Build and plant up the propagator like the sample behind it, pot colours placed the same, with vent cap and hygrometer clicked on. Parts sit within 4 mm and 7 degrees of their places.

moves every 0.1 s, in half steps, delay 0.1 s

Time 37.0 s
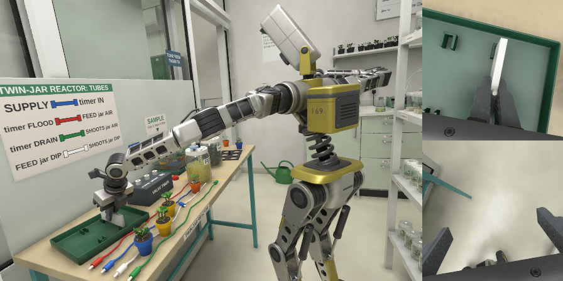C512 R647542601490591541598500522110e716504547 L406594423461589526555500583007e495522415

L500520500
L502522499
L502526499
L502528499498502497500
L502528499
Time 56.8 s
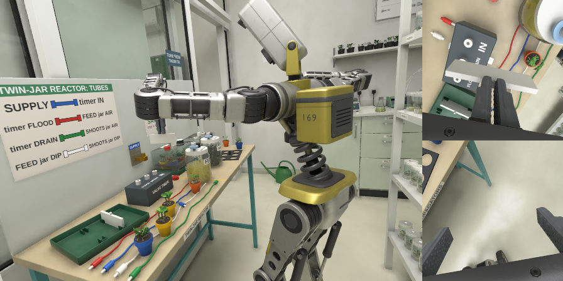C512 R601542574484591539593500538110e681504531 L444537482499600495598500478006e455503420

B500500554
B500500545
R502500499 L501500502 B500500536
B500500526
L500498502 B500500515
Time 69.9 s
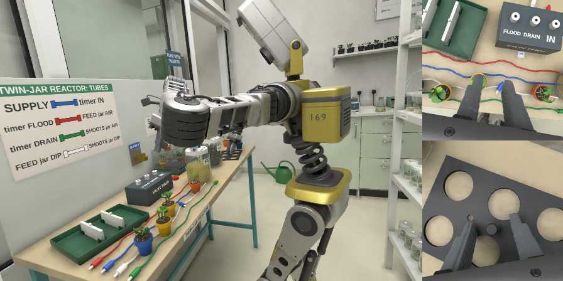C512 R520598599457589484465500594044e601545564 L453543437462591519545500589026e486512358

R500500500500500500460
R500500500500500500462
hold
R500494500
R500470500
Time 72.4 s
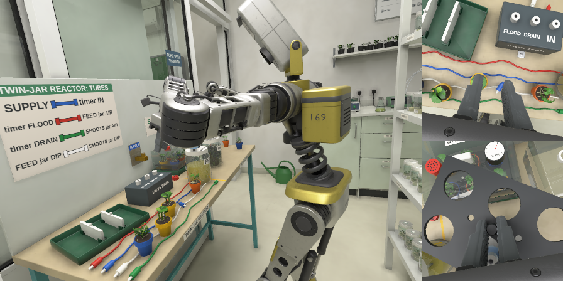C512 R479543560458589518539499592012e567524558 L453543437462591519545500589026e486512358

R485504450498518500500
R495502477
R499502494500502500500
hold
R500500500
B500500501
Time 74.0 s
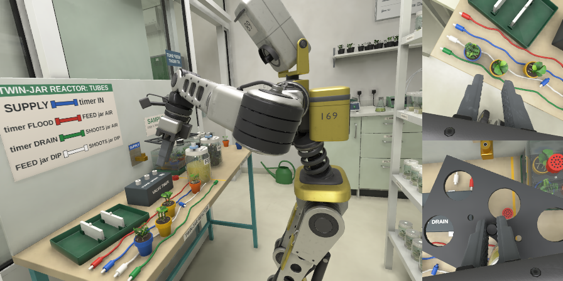C512 R447543504455589508518500598012e525524539 L465543392458591504510500600026e524512330

L500500502 B500500524
R502500502 B501500511
R501500504 L499500504 B506500511
B515500524
L498502500 B525501540
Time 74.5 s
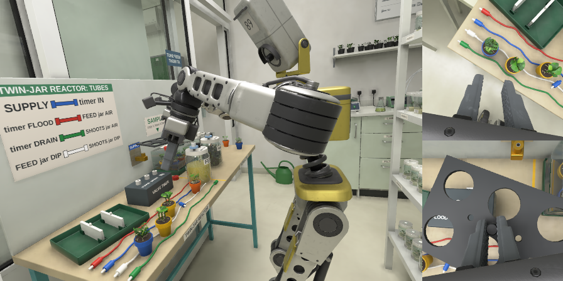C512 R442543497454589505512500599012e519524537 L467542386458591501503500600026e529512328

R497502495 B533502553
L499502498 B538502563
R499500497 L501500498 B541502569
B542503571
B541503568
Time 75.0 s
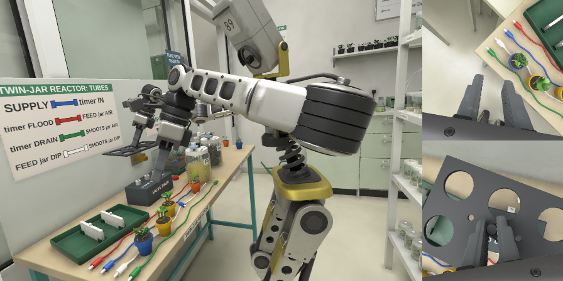C512 R413544465455589494487500599012e476524522 L465543364459591491479500598026e540512323

B537502562
B531501552
B523501540
B514501525
R502498501 L500500500 B506501509
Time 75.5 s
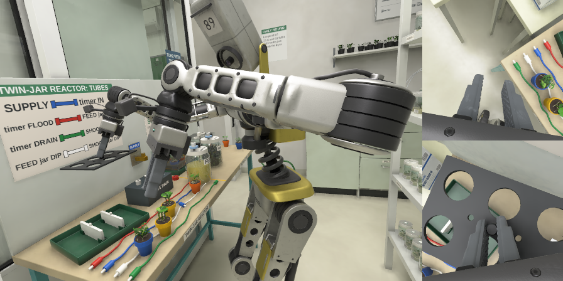C512 R398544438457589486470500595012e450524506 L466543348461591484462500592026e548512321

R502498504 L500498503
R501498506
hold
hold
hold
hold
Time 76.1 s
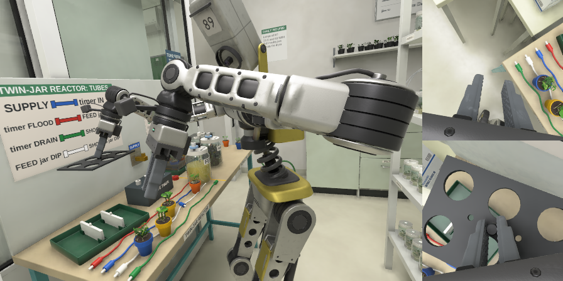C512 R398544439456589486470500595012e450524506 L466543348461591484462500592026e547512321

R503514482500506500500
R506530462500512500500
R509546442500520500500
R511554431500524500500
R512556427500524500500
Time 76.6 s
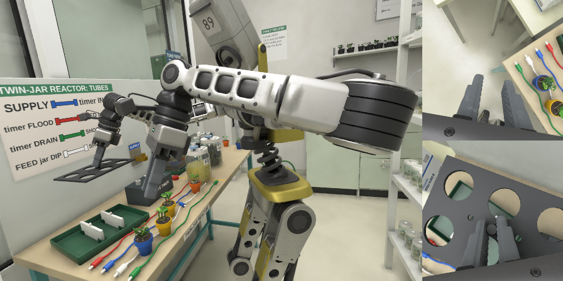C512 R399553427455589492483500598012e451526495 L466543348461591484462500592026e547512321

R512554431499524502500
R511544446499518502500
R509530462500512500500
R504512481500506500500
R500502493
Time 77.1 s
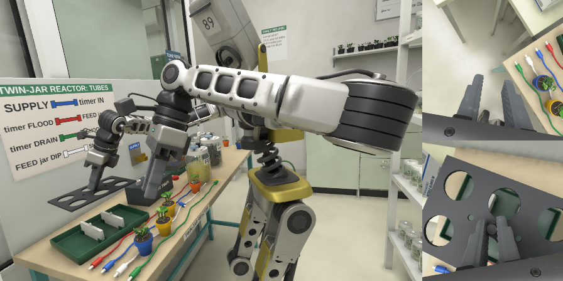C512 R402563415454589499498500600012e455528480 L466543348461591484462500592026e547512321

hold
R500500500500500500500
R502502501
R502520501
R499542502
R499562502
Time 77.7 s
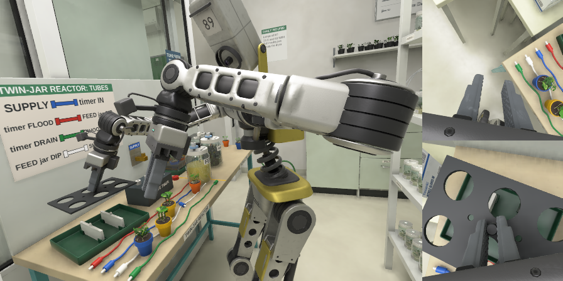C512 R402565415454589499498500600012e455529480 L466543348461591484462500592026e547512321

R500570500
R502566501e503520500
R500556500e503512502
R500540500500502500500e506512499
R502526501
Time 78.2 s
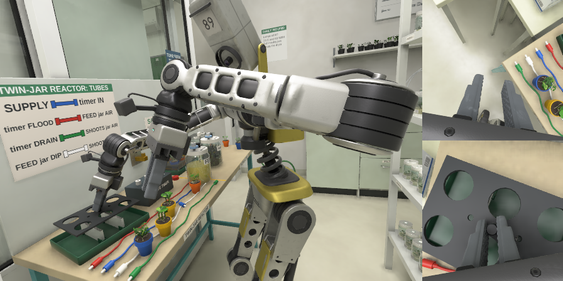C512 R401581415454589499498500600012e456535481 L466543348461591484462500592026e547512321

R501518498
R500516500
hold
R500502500
hold
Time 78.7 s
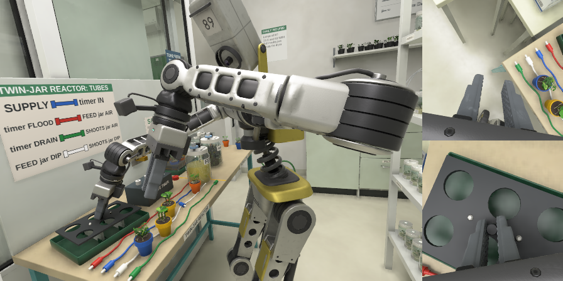C512 R401587415454589500499500600012e457537480 L466543348461591484462500592026e547512321

hold
E493501
E472504
E440507
E407511
E379514
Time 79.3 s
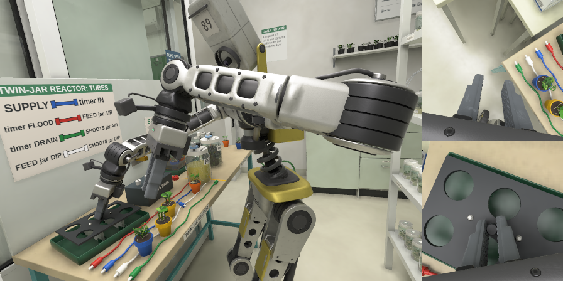C512 R401587415454589500499500600012e457537480 L466543348461591484462500592026e547512321

E363517
E360517
E371516
E394513
E428508
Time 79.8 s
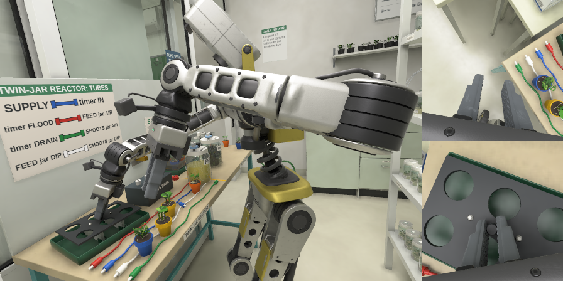C512 R401587415454589500499500600012e457537480 L466543348461591484462500592026e547512321

hold
hold
hold
hold
hold
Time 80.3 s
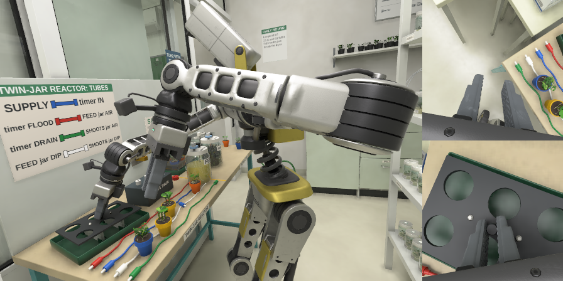C512 R401587415454589500499500600012e457537480 L466543348461591484462500592026e547512321

hold
hold
R500500500500500500540
R500500500500500500540
R500500500500500500536
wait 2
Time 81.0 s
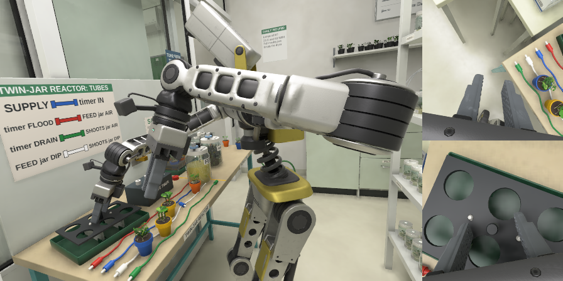C512 R402587415454589499499500600066e457537480 L466543348461591484462500592026e547512321

hold
R500486500
R501462502
R500446515500502500500
R501446534500504500500
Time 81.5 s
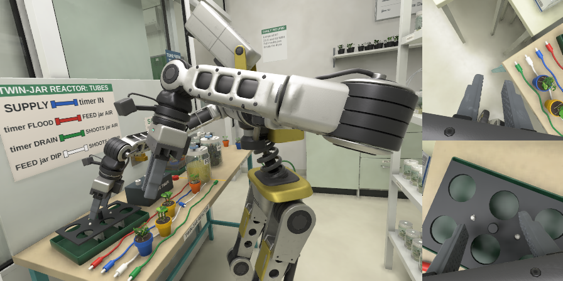C512 R402581415454589499499500600066e457536481 L466543348461591484462500592026e547512321

R502452560500508500500
R505458585500514500500
R506464602500516500500
R509470607502516499500
R511476608502518499500
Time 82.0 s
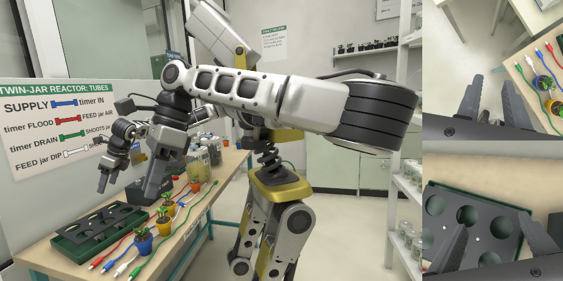C512 R403569439454589505510500599066e452533503 L466543348461591484462500592026e547512321

R514480609500518500500e501488595
R515484611500518500500e508486595
R516486610501518497500e515490591
R518488610501518497500
R519488611500518500500
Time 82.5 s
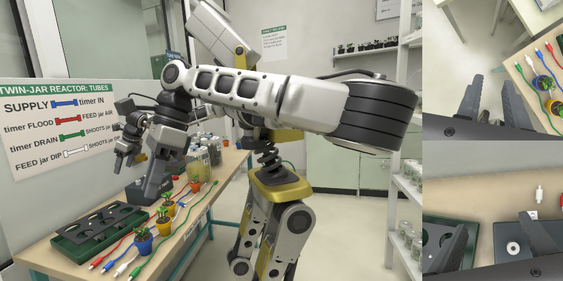C512 R407564465455589512525500597066e453531523 L466543348461591484462500592026e547512321

R523490610500518500500e535478592
R525490609502518499500e539474588
R526490608502518499500e546482583
R528492608499518498500
R530492607499518498500
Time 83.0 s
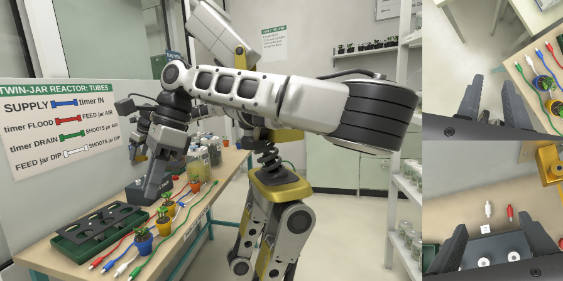C512 R413561495458589519541500591066e464527547 L466543348461591484462500592026e547512321

R532492606502518499500
R534494605502518499500
R536494604500518500500
R538494605500518500500
R542494604500518500500
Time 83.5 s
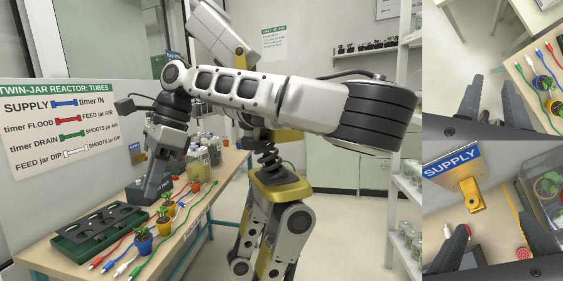C512 R423559524461589525556500583066e482523566 L466543348461591484462500592026e547512321

R543494601500518500500
R543496601502518499500
R545496600502518499500
R549496601500520500500
R551494600500520500500
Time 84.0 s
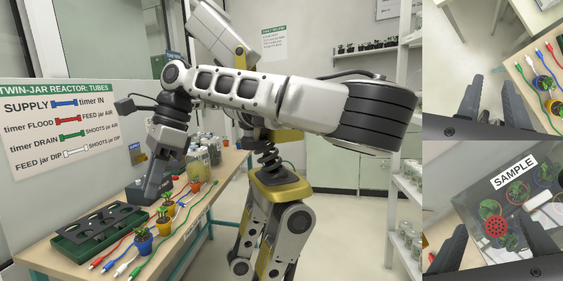C512 R436558554467589533570500571066e513512579 L466543348461591484462500592026e547512321

R553496599500518500500
R554496597500518500500
R556498596500518500500
R558498595500518500500
R560498594500518500500e567478484
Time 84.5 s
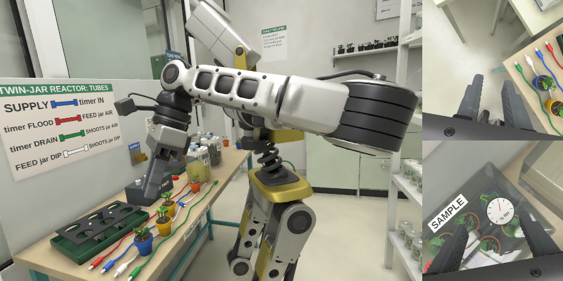C512 R449557578472589537580500559066e532503578 L466543348461591484462500592026e547512321

R561500592500518500500
R562500591502518499500
R566500589502518499500
R568502588500518500500
R568504588500518500500e537496484
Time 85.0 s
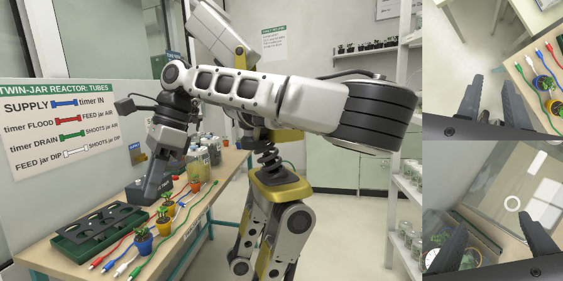C512 R469557606480589542590500543066e550496572 L466543348461591484462500592026e547512321

R570504588500518500500e531500487
R571506585500518500500e528500488
R572508582502518499500e522502491
R574510582502518499500
R576512581500516500500
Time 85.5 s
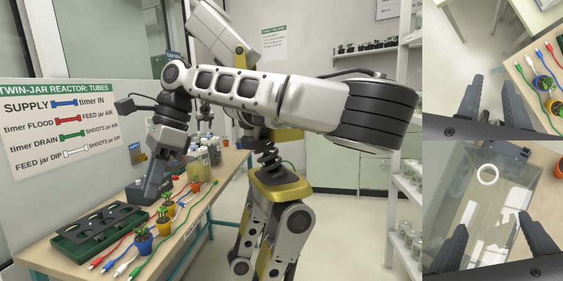C512 R486559627486588545596500529066e556496570 L466543348461591484462500592026e547512321

R577514578500516500500
R576518576502518499500
R575522575502518499500e500522504
R576528572500516500500
R570538564500514500500
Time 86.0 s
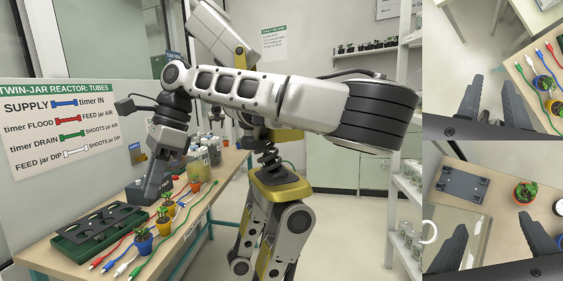C512 R509565650494589546599500512066e558501570 L466543348461591484462500592026e547512321

R559546553502512499500
R543548540502510499500
R525546524
R513534510
hold
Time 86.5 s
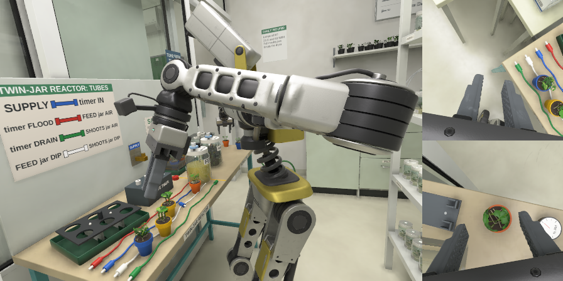C512 R520577659498588547600500505066e554507573 L466543348461591484462500592026e547512321

R500502500
hold
hold
R500516511
R502536521
R501550517
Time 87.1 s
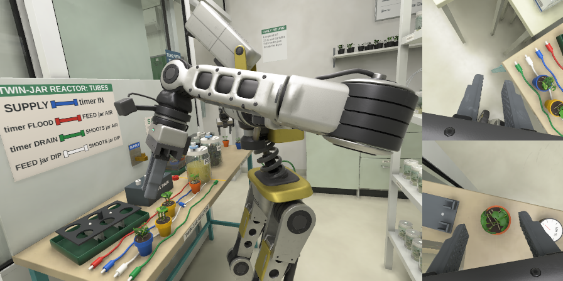C512 R520579661498588547600500505066e552510574 L466543348461591484462500592026e547512321

R501554506e485534506 Le502500499
R500548500
R500536500
R499518498
hold
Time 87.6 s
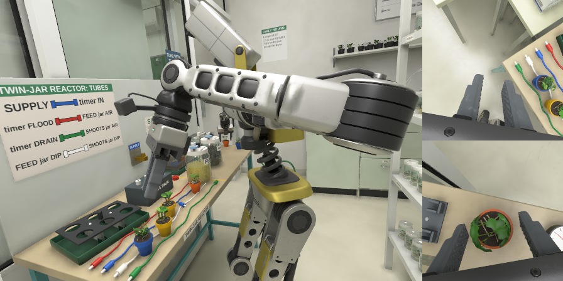C512 R520591662498588547600500505066e549516575 L466543348461591484462500592026e547512321

R502500499
hold
R498500501500500500497
hold
R500500500500500500497
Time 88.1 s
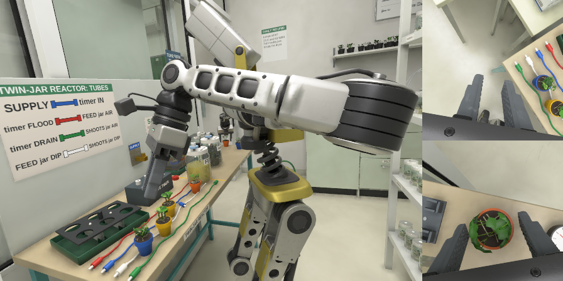C512 R520592662498588547600500505063e549516575 L466543348461591484462500592026e547512321

hold
R500500500500502500497
hold
R500500500500500500497
hold
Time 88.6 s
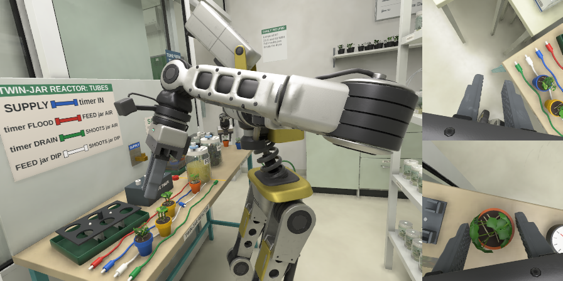C512 R520592662498588547600500504057e548516575 L466543348461591484462500592026e547512321

R502500499500500500497
hold
R500500500500500500497
hold
R500500500500500500497
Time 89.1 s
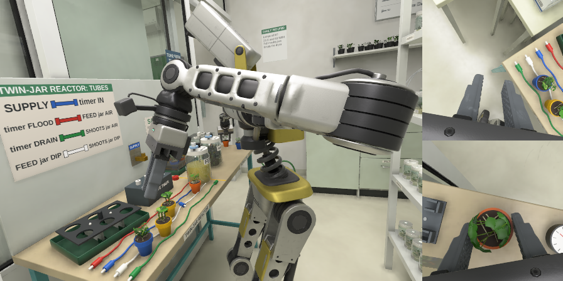C512 R520592662498588547600500505048e549516575 L466543348461591484462500592026e547512321

hold
R500496500
R500472500
R497444499
R493418494500498500500
R486402488500496500500e525458487
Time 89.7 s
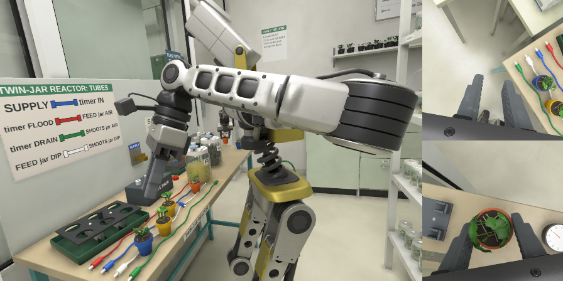C512 R519581661498588547600500505048e551510574 L466543348461591484462500592026e547512321

R478398479500494500500e526456485
R468402470500492500500e523458484
R459410461500490500500
R449422452500488500500
R440436441498486501500
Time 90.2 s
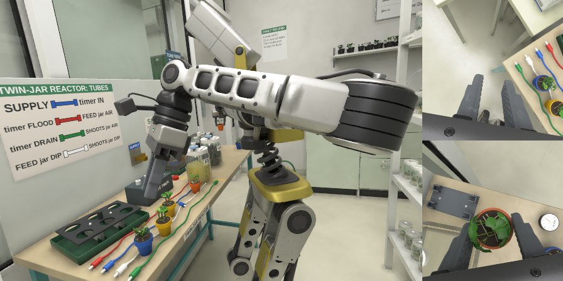C512 R510555652494588547599500513048e557499570 L466543348461591484462500592026e547512321

R432448433498484501500
R429460426500482500500
R428474422500482500500e506488493
R429484419499482503500
R428490418499480503500
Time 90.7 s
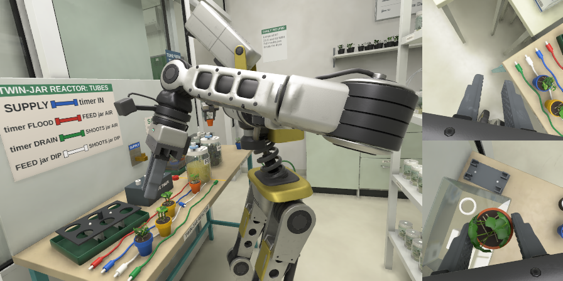C512 R491545632486588545596500529048e559493568 L466543348461591484462500592026e547512321

R429494415500480500500
R428496413500480500500
R431498414498480501500
R435500413498480501500e479508513
R436500410500480500500
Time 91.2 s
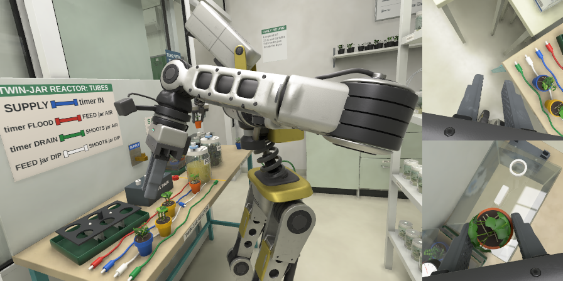C512 R472544608478588542589500546048e554492569 L466543348461591484462500592026e547512321

R436498410500480500500
R438500409500480500500
R440502406498480501500
R442502405498480501500
R442502405500480500500
